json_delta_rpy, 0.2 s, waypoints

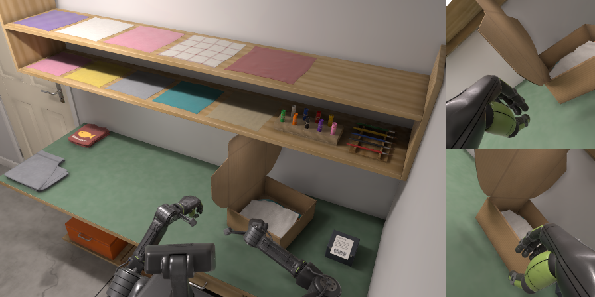R 566 26 181, 20 6 -98, 93 29 21, 33, tips 15 23 124, 21 71 125, 4 71 125, -12 71 122, -27 73 109. L 557 284 205, 41 -5 -91, -91 5 -41, 4, tips 15 -38 124, 21 -56 125, 4 -57 125, -13 -55 122, -28 -56 110. Base. Camera -433 -356 1384, 72 38 -58, 47 -89 0

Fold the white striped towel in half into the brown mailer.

{"right": {"position": {"x": 2.9, "y": -17.4, "z": -1.9}, "rotation": {"roll": 0.0, "pitch": -0.9, "yaw": -1.8}, "grip": 0.35, "thumb": {"thumb_x": 0.1, "thumb_y": -0.4, "thumb_z": 0.0}, "index": {"index_x": 0.0, "index_y": 0.1, "index_z": 0.0}, "middle": {"middle_x": 0.0, "middle_y": 0.1, "middle_z": 0.0}, "little": {"little_x": 0.0, "little_y": 0.5, "little_z": 0.0}}, "left": {"position": {"x": 1.2, "y": 13.1, "z": 2.0}, "rotation": {"roll": 0.0, "pitch": -2.4, "yaw": -5.8}, "grip": 0.00, "thumb": {"thumb_x": 0.0, "thumb_y": -3.1, "thumb_z": 0.5}, "index": {"index_x": 0.0, "index_y": 4.6, "index_z": 0.4}, "middle": {"middle_x": 0.0, "middle_y": 3.9, "middle_z": 0.6}, "ring": {"ring_x": 0.0, "ring_y": 3.6, "ring_z": -0.1}, "little": {"little_x": 0.2, "little_y": 3.0, "little_z": -0.1}}, "base": {"forward": -0.1, "left": -0.2, "turn_left": 0.0}}
